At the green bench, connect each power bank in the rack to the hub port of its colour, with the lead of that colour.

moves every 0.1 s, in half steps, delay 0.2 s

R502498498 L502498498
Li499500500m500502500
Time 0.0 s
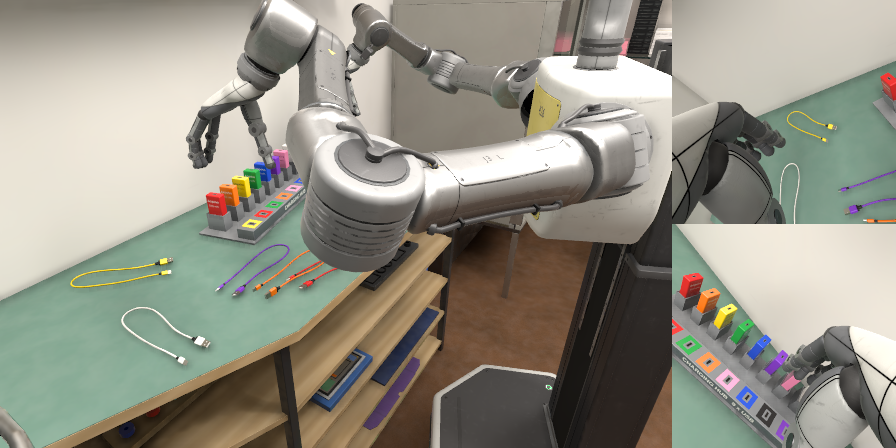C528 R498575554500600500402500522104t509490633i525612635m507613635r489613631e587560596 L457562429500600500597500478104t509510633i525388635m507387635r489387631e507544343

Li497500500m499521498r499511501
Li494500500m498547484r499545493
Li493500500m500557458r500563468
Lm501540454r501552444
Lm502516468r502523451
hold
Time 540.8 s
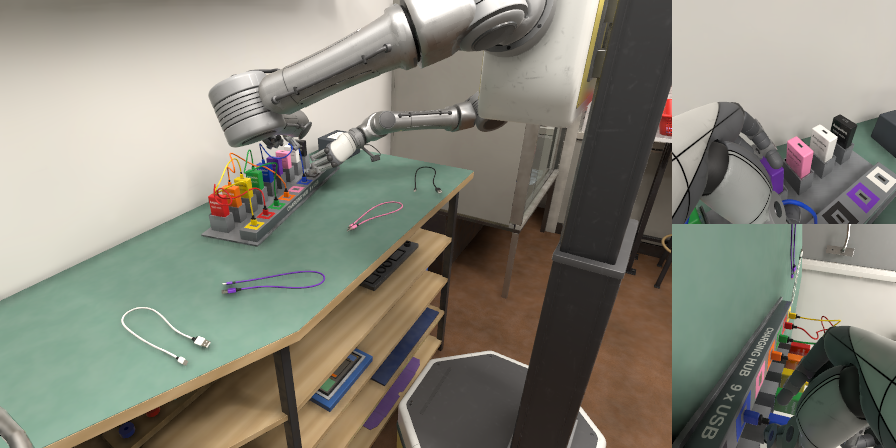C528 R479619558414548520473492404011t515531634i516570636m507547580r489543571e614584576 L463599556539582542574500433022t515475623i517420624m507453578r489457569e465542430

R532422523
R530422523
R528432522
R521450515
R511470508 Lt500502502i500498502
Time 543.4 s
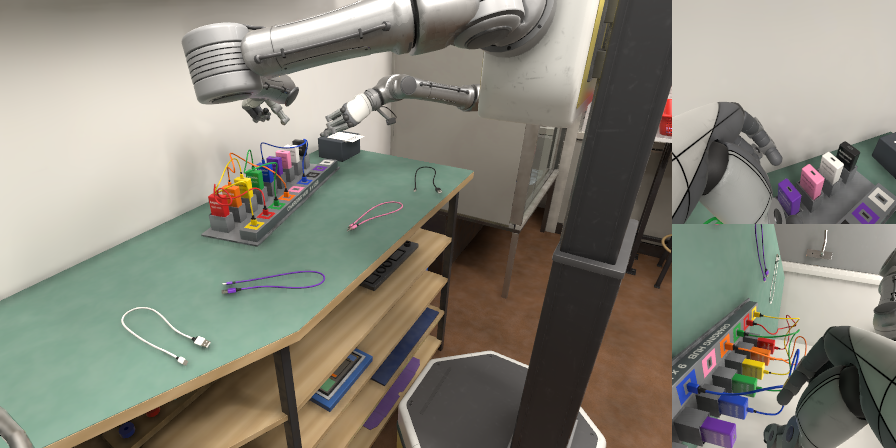C528 R491592565414548520473492404011t515531634i516570636m507547580r489543571e626577586 L457578549539582542574500433034t514484625i516414626m507453580r489457572e460523423

R527476554499522492500e517508491 L518462461t502490498i501510499
R532468572498528490500e517506491 L521456456t499499500i500503499r500500499
R536464581498532490500e515502495 L520458458t500491497i501511496m500500498r500500497
R537464587498534488500e510500500 L515468469t499506500i500502500m500500501r501500500
R537464589498536488500 L509480480t500502500m500500501r500500501
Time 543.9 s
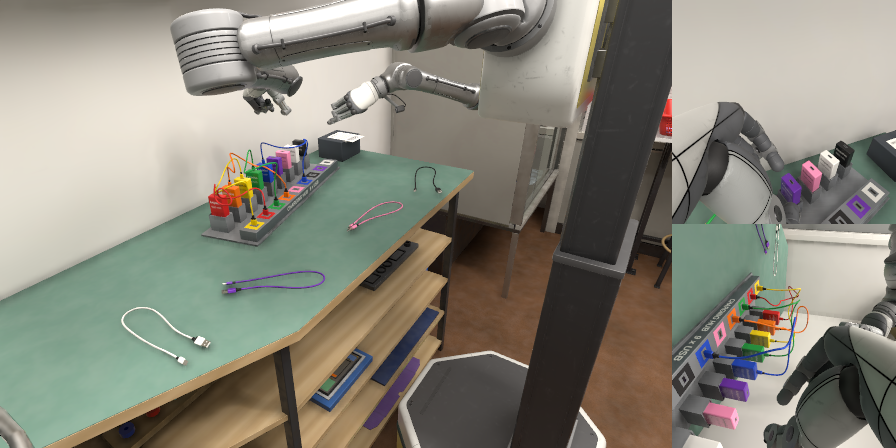C528 R498586581423554535454493411011t515531634i516570636m507547580r489543571e631579584 L461569540538582543574500433021t515476622i517424623m507453580r489457571e460518414

R537464589498536488500 L504490489t500501501
R534466586498534488500 Lt501494499i501504499
R531468576500530490500 Lt501484496i502515494m500500497r500500497
R529472566501526492500 Lt500499500i500499500m499500500r500500501
R522480547499520494500 Lt499502501i499494502m500500501r500500501
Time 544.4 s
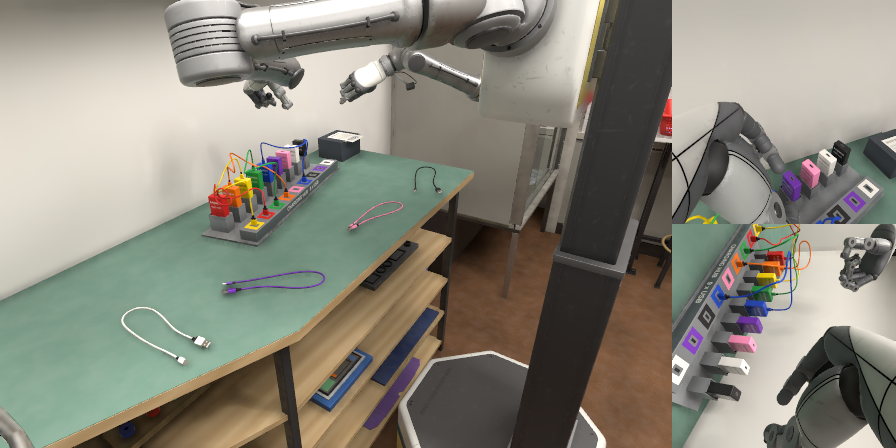C528 R509577606444562555429497430011t515531634i516570636m507547580r489543571e634576586 L463566537539582543574500433015t516473621i518429623m507453580r489457571e460514409

R513486528499514496500e488498502 Lt499506502
R506490511e489502498
R502496502
hold
hold
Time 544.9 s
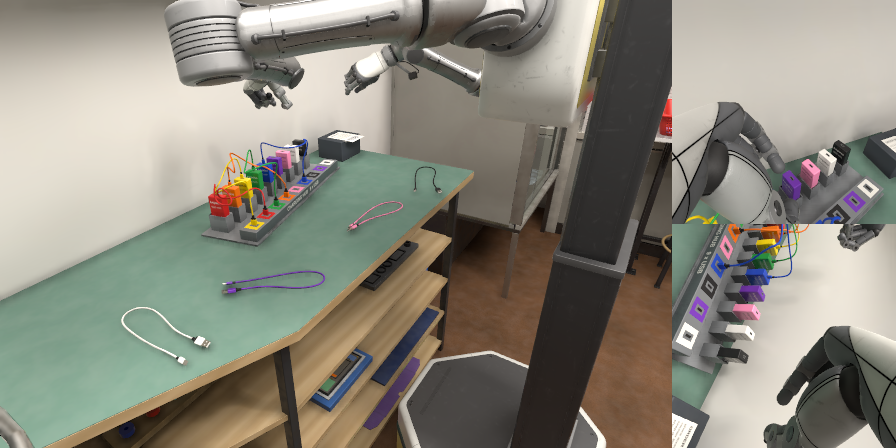C528 R513574615454565561420500440011t515531634i516570636m507547580r489543571e633574588 L463566537539582542574500433016t516472622i518426623m507453580r489457571e460514409

B500500501
B498496510
B495489526
B492481543
B490476555
B489473560
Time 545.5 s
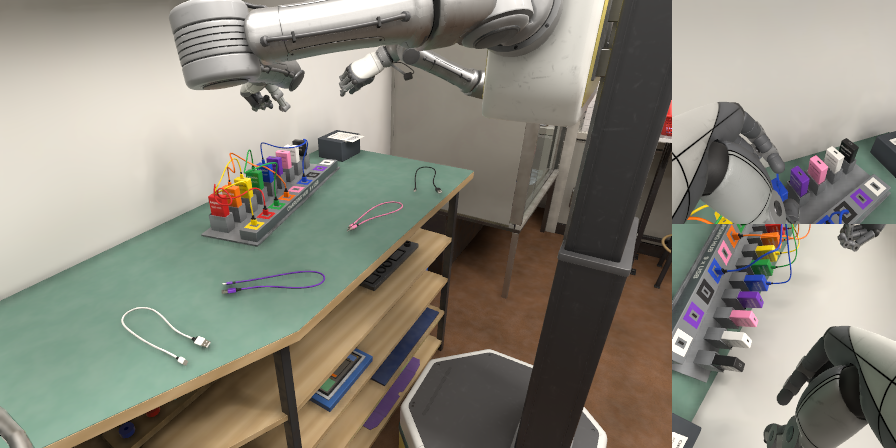C528 R509574613452564559422500437011t515531634i516570636m507547580r489543571e631574590 L461566532538582544576500435016t516472622i518426623m507453580r489457571e464514405

B490474558
B492478551
B494485538
B496492521
hold
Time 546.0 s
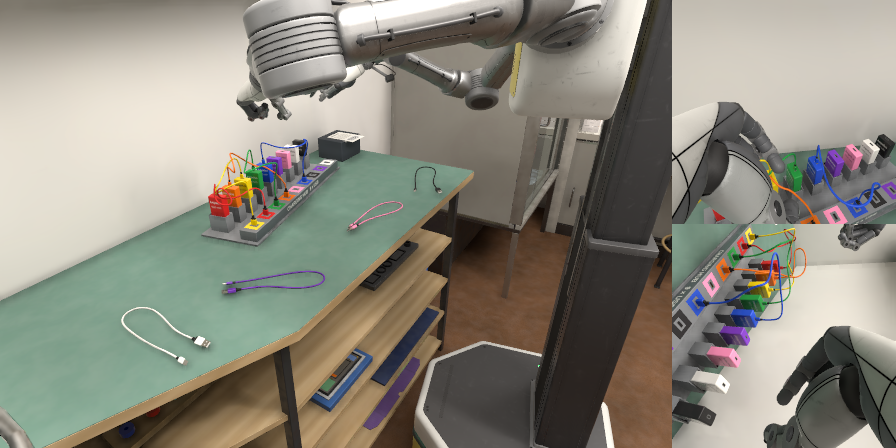C528 R490574596440564547438500421011t515531634i516570636m507547580r489543571e614574600 L462565507526582551589500454016t516472622i518426623m507453580r489457571e490514384

hold
hold
hold
hold
L505492493498504502500t500498500i500502500
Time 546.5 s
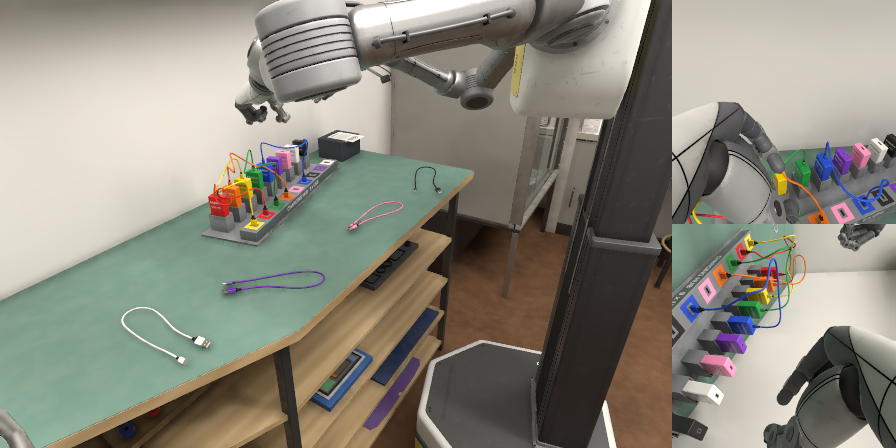C528 R488574593439564546440500420011t515531634i516570636m507547580r489543571e611574602 L462566504525582552590500456016t516472622i518426623m507453580r489457571e495514381

L505488483499508504500t501495500i501505500
L508480472497512507500
L510470462495516509500t501495500i501505500
L514462449492522511500i500503499
L515458441490528514500t501491497i501509496m500500497r500500497
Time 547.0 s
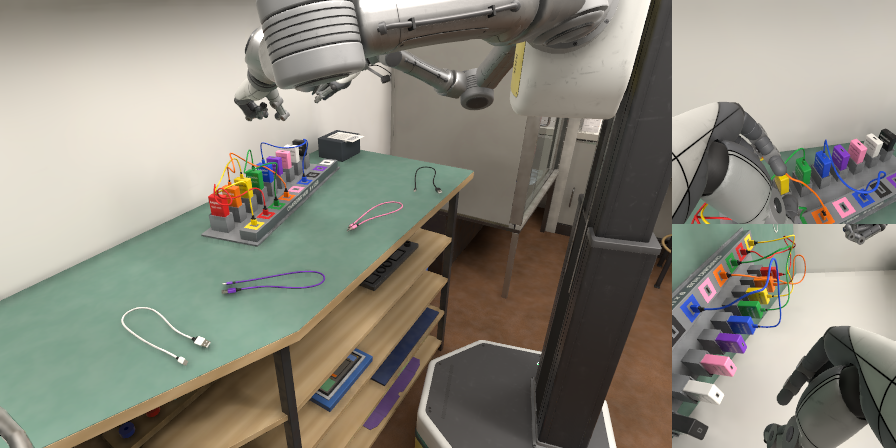C528 R488574594439564546440500420011t515531634i516570636m507547580r489543571e611574602 L463563500526584548586502450010t517468622i518431623m507453580r489457571e496510378

L516454435490532516500t500499500i500501500m499500500r500500499
L517454432488532516500t500495499i501505499m500500499r500500499
L519464432488532514500t499503502i499496503m500500502r500500502
L520480434488532514500
L518502434488532516500
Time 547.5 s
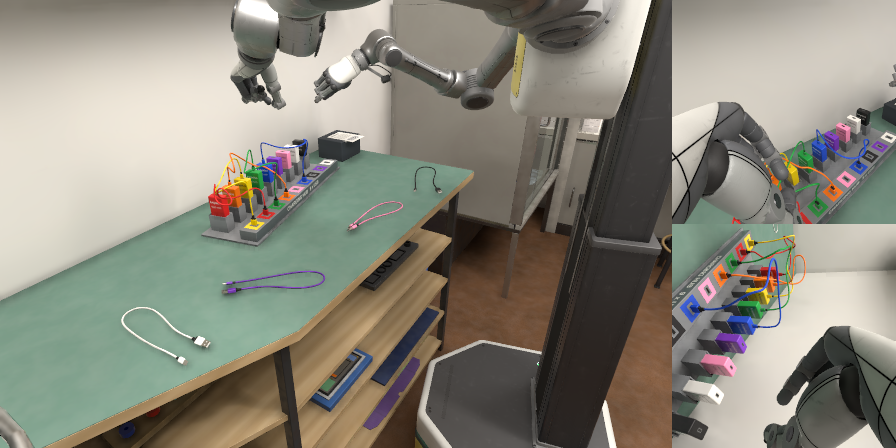C528 R488574594439564546440500420011t515531634i516570636m507547580r489543571e611574602 L466552482524591534569508428000t518462621i519437622m507453579r489457570e504490368

L518524434488532516500i500499500
L518548436488532514500t500501500
L518566436490530514500e512512484
L518576436490530514500
L520580436488530516500
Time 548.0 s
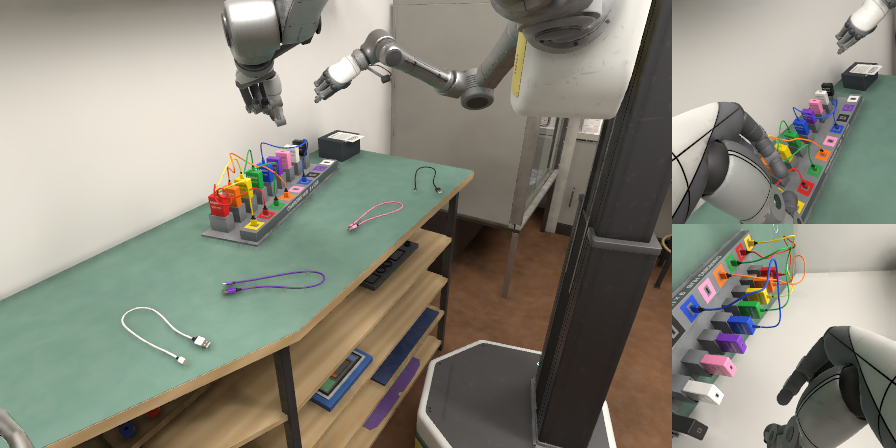C528 R488574594439564546440500420011t515531634i516570636m507547580r489543571e611574602 L470557465519596520546509412005t517465623i519433624m507453581r489456572e512484359

L518580436488530516500
L518580436490530514500
L517580443490528514500
L514582449490524514500e494526501
L512582460493518509500
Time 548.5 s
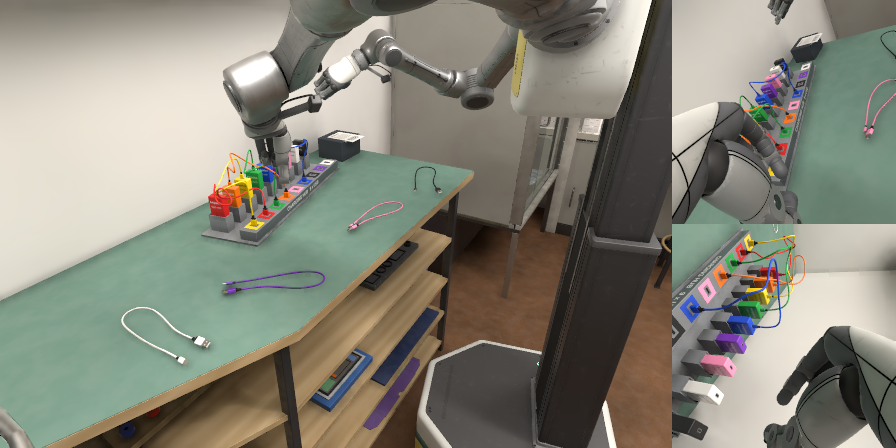C528 R488574594439564546440500420011t515531634i516570636m507547580r489543571e611574602 L474581445507600506516505401006t517465622i519433624m507453581r489456572e516490354

L509582470495514507500
L507584483497510505500
L505584493499504504500
L504584497e475548522
L504578497e478546524
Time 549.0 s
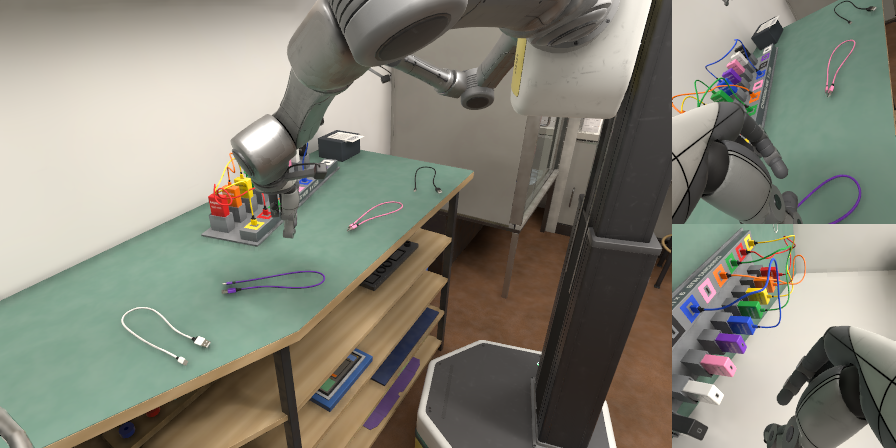C528 R488574594439564546440500420011t515531634i516570636m507547580r489543571e611574602 L476605436501600501502501400006t517465622i519433624m507453581r489456572e514499354

L502564500498500500500e481542521
L502552500e485536519
L502536502
L504522501
L502508500
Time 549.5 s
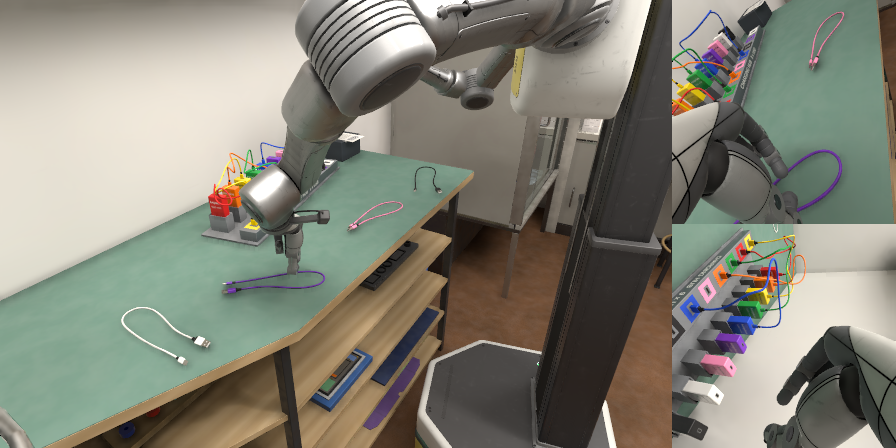C528 R488574594439564546440500420011t515531634i516570636m507547580r489543571e611574602 L476624436501600500501500400006t517465622i519433624m507453581r489456572e509511359

L502500500
hold
hold
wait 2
L502508502
L502520502500502502500
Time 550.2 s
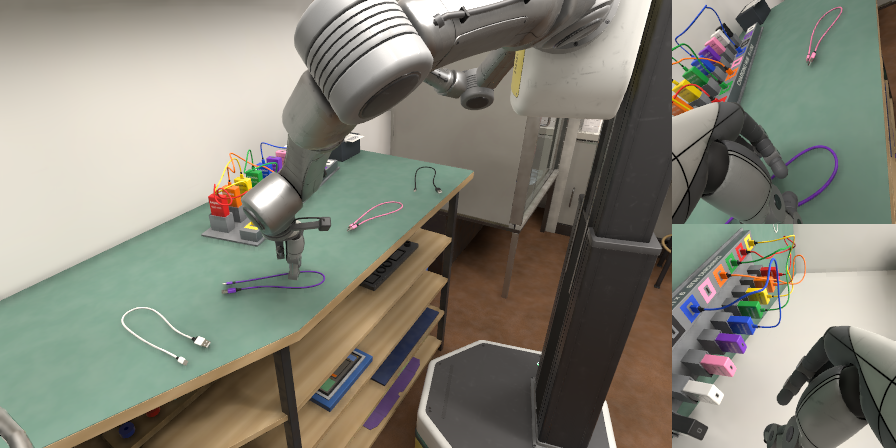C528 R488574594439564546440500420011t515531634i516570636m507547580r489543571e611574602 L476626436500600500501500400006t517465622i519433624m507453581r489456572e509513360

L502530502500504502500
L502536502500504500500
L502532502500504500500
L504524501
L504518499
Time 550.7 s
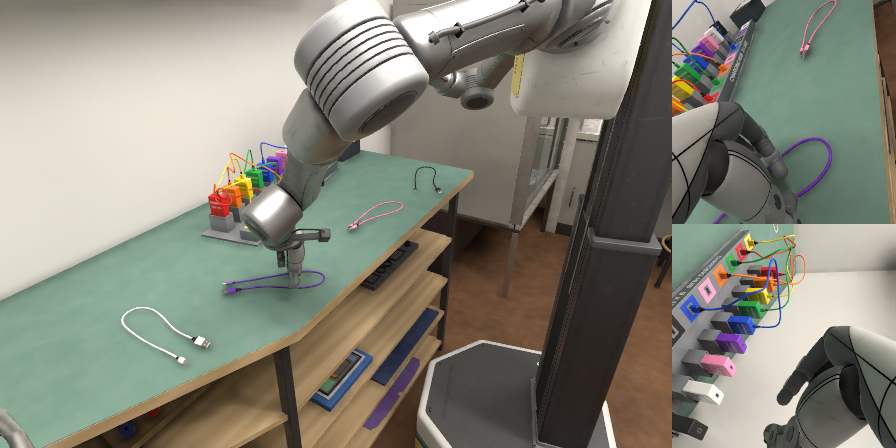C528 R488574594439564546440500420011t515531634i516570636m507547580r489543571e611574602 L476633436500600500499500400006t517465622i519433624m507453581r489456572e508519362

L502512502
hold
L502500500
hold
Li499499501
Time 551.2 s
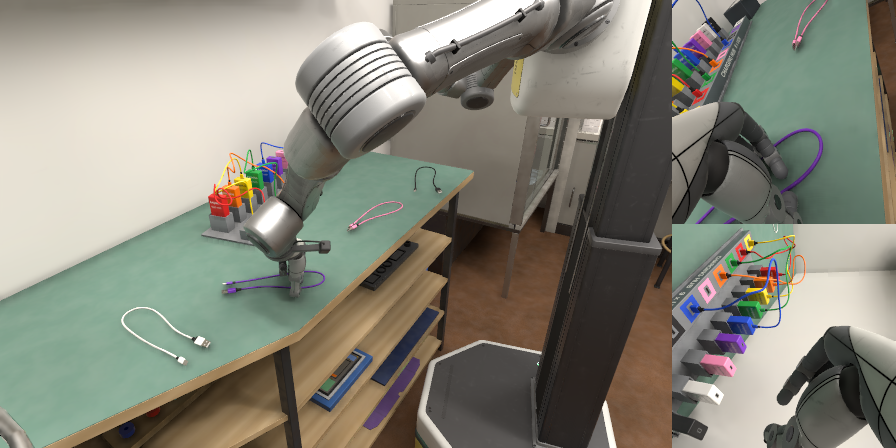C528 R488574594439564546440500420011t515531634i516570636m507547580r489543571e611574602 L476637436500600500498500400005t517465622i519434623m507453581r489456572e508523363

Lt500498500i499501501
Lt501495500i500504501
hold
Lt501495500i501505500
Lt501495500i501505500
Lt501495500i501505500
Lt501495500i500504500
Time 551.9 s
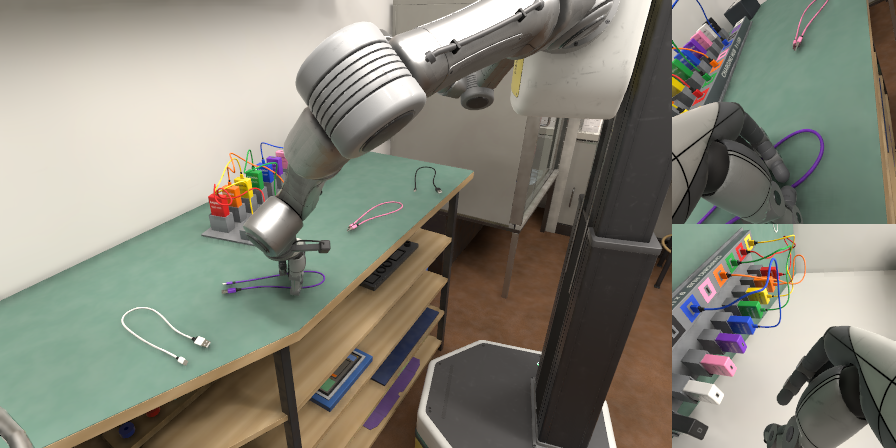C528 R488574594439564546440500420011t515531634i516570636m507547580r489543571e611574602 L476637437500600500498500400000t518460622i519439624m507454580r489456572e508523363

Lt501495500i500504500
Lt501495500i500504500
L504492497t501495500i501504500
L504484497t500499499i500502499e494486503
L502468500t502486493i502513492m500499498r500500498
